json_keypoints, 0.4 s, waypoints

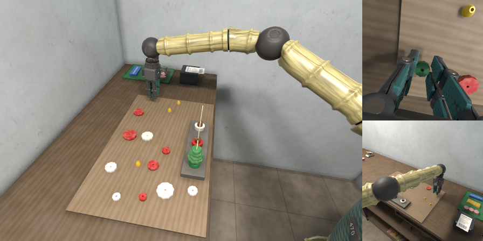R 992 -363 65, 1 0 -100, -15 99 0, 24. Camera 519 374 607, 30 -71 -64, -90 -43 5
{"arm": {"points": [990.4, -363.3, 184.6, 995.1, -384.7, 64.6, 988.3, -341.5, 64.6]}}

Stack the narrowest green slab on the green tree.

{"arm": {"points": [869.0, -262.3, 237.6, 872.9, -279.1, 117.6, 866.0, -244.7, 117.6]}}
